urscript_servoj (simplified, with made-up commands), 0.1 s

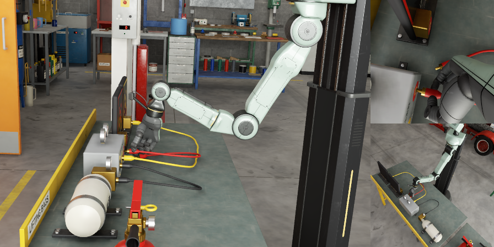R joints 23 22 95 1 -103 113, 647 -205 45, 60 36 -71, -42 -61 -67, 4, tips 20 39 128, 24 70 131, 8 55 76, -14 52 67. Torso joints 636. Base. Camera 1217 1475 632, -41 -88 -25, -91 41 5
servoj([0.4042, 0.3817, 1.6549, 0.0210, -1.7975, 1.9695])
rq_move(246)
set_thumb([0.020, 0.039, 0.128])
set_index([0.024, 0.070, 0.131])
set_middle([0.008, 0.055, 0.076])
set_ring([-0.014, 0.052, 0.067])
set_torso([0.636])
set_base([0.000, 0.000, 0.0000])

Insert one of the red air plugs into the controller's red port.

servoj([0.4058, 0.3633, 1.6849, 0.0221, -1.8102, 1.9665])
rq_move(255)
set_thumb([0.024, 0.055, 0.120])
set_index([0.027, 0.054, 0.122])
set_ring([-0.014, 0.052, 0.068])
set_base([0.000, 0.000, -0.0003])
